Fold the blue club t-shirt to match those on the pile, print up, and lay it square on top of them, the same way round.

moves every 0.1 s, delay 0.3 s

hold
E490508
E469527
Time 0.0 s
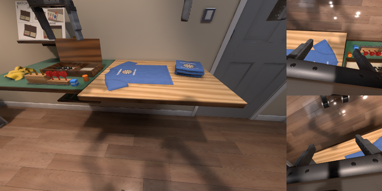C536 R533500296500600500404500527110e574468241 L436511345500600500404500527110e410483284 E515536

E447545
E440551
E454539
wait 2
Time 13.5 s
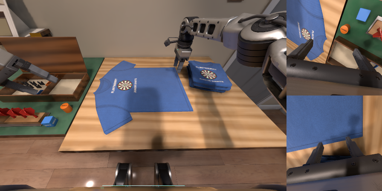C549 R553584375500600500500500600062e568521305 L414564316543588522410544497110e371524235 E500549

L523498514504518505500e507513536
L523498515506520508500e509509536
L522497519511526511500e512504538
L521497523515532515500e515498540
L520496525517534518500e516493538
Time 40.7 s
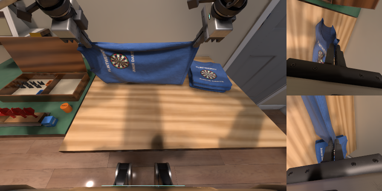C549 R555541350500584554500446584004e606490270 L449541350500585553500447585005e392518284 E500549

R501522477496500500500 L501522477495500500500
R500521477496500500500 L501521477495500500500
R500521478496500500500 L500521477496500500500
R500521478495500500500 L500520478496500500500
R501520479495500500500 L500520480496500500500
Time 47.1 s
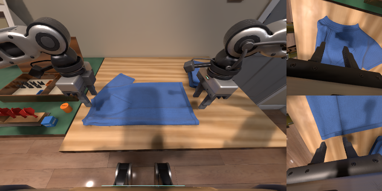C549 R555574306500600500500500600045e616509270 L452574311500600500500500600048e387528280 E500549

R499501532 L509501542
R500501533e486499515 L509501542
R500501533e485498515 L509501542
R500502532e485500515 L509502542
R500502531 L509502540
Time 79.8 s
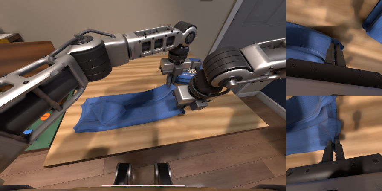C549 R539579304496597525599500515007e610510279 L534580337500600500599500515004e470530303 E500549

R500472500 L500472500
R499473500 L500472500
R499474500 L499473500
R499475500 L499475500
R500476500 L499477500
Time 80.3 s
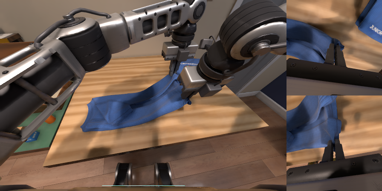C549 R539564304496597525599500514007e611503274 L534565337500600500599500515004e472522302 E500549

R499479501 L500479500
R499481500 L499480500
R499483500 L499483500
R499486500 L499486500
R500492500 L500492500
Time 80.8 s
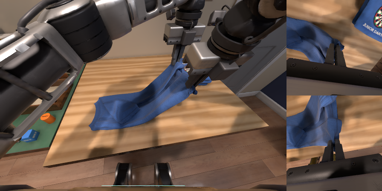C549 R538550304496597525599500514007e610498272 L534551337500600500599500515004e474514300 E500549

Le500495498
hold
hold
hold
hold
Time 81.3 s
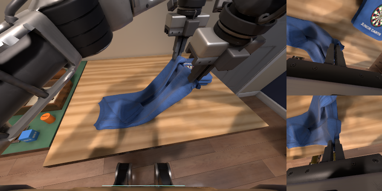C549 R538546304496597525599500514007e610497271 L533547337500600500599500515004e475511299 E500549

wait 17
R494499499e495493501 L494499498
R488498497 L488498497
R484497496 L483497497
R483498496 L482498496
R481498496 L481499496
R479499496 L479499496e473497505
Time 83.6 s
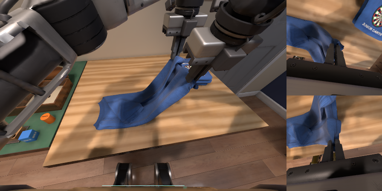C549 R536546304496597525599500514007e608495272 L531547336500600500599500515004e471511300 E500549

R477500496 L477499496e471492503
R476500496 L476500495e471495503
R474502496 L475502495e471500503
R473504495 L473504496
R472505495 L472506496
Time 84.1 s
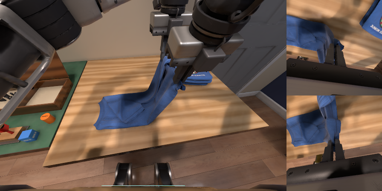C549 R525546302496597525599500514007e598490277 L520546334500600500599500515004e457510304 E500549

R472506496 L472506496
R471508495501500499500 L471507496500500499500
R471508495501500498500 L471508495500500498500
R471509495500500497500 L471510495500500497500
R472511496500500498500e463495506 L472511496500500497500
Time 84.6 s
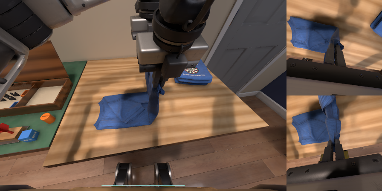C549 R510548299496597525599500514007e584485284 L506548332500600500599500515004e441511305 E500549

R473513496501500498500 L473513496500500497500
R474514496501500497500 L474514496500500498500
R476516496 L476516496500500498500e471509490
R477517496500500498500 L477518496500500498500
R479519496500500498500 L479519497500501498500
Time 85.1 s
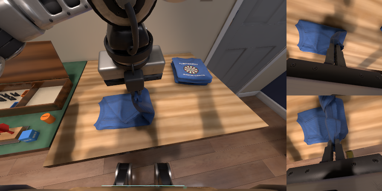C549 R493554297502596527599494514007e560483289 L489555329506600501599494515004e419519302 E500549

R480520497501500497500 L480519497501501498500
R483519498 L483519497501500497500
R485518497500499498500 L484518497
R487518498500499498500 L486518498500500498500
R487517498501500498500 L488518499500500498500
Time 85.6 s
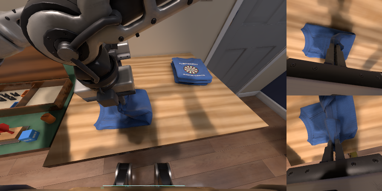C549 R483563295506596527599490514007e547486290 L478564328510600501599490514004e409523298 E500549

R489517498 L489517498500500498500
R491516499500500499500 L491516498
R492514499500500498500 L492515499500500499500
R494512499 L494512500
R496507499 L496507499500500499500
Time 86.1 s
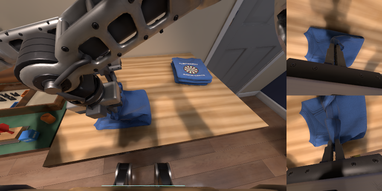C549 R475573294509596528598486514007e535490291 L471573327514599502598486514004e400530293 E500549

hold
R500500500
hold
R500501500 L500501500
R496507499500500499500 L496507500500500499500
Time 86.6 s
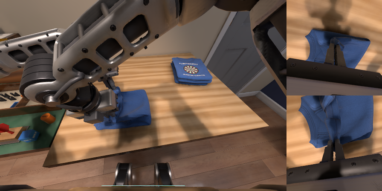C549 R473578294511595528598485514007e530493291 L468579326515599502598484514004e397532290 E500549

R493514499500500498500 L493514499501500498500
R491517499501500497500e485515501 L491517498501500498500
R492516499501500497500e488521505 L492516499500500498500
R494514498e492524508 L493515499500500497500
R495512499500500498500e495523508 L495512499
R496508499e497519506 L497508499
